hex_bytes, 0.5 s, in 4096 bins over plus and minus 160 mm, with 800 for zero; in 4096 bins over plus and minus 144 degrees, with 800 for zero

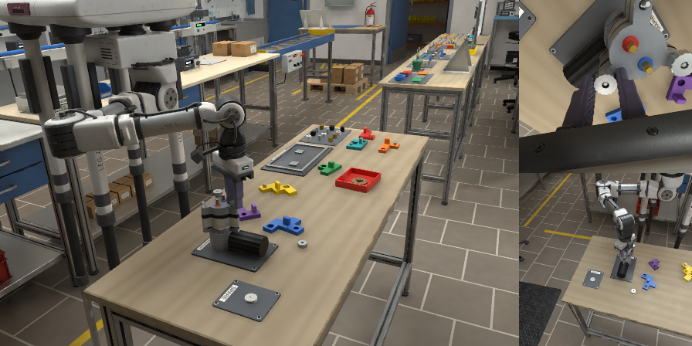R -79 484 987, -1 100 0, -57 -1 82, 25. Base. Camera 628, -1 39 92, 100 4 0

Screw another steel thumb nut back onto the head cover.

8057F8801809801B92D0F800800800
